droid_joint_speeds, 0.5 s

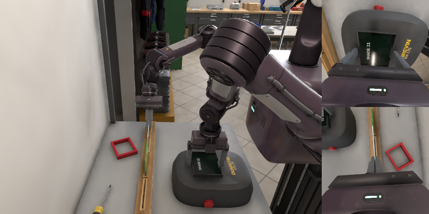R joints 113 60 -121 102 -53 32 -132, 491 -201 123, 0 53 -85, 100 0 0, 1. L joints 128 4 -116 130 -49 16 121, 280 -3 102, 0 0 -100, -100 1 0, 104. Torso joints 679. Base. Camera 438 612 666, 0 -87 -49, -100 -1 1

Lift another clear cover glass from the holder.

[0.14, -0.05, 0.12, -0.03, -0.20, 0.21, 0.12, 1.00, 0.28, 0.07, 0.17, 0.01, -0.12, 0.15, -0.06, 0.05, -0.003, 0.000, 0.000, 0.000]
